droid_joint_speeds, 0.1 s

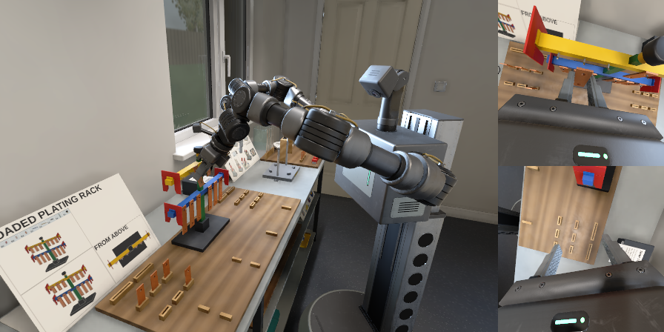R joints 130 44 -125 86 -68 44 50, 561 -338 250, 4 38 -92, 100 -8 1, 76. L joints 115 12 -95 73 -67 4 126, 695 40 297, 50 -29 -82, -50 -87 0, 24. Torso joints 623. Base. Camera 671 915 654, -14 -92 -36, -99 15 1

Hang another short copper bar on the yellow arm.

[0.00, 0.00, 0.00, 0.00, 0.00, 0.00, 0.01, 0.31, -0.06, -0.10, -0.05, -0.22, 0.06, 0.02, -0.10, 1.00, 0.000, 0.000, 0.000, 0.00]
